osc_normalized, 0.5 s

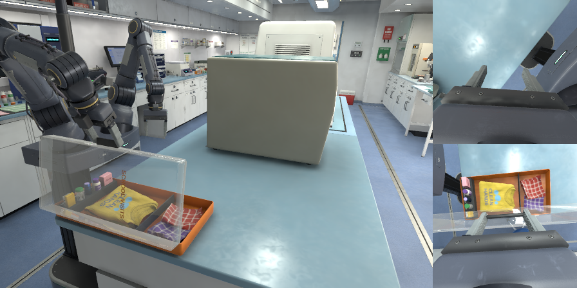R 470 -347 315, 0 40 -91, 100 0 0, 80. L 285 160 160, 0 -9 -100, -87 -49 4, 79. Base. Camera 1040 -917 579, -35 87 -34, 93 38 2

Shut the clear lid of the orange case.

[0.002, 0.320, -0.078, -0.301, 0.003, -0.002, -0.27, 0.001, 0.002, -0.001, 0.000, 0.000, 0.000, -0.44, 0.000, 0.000, 0.000]
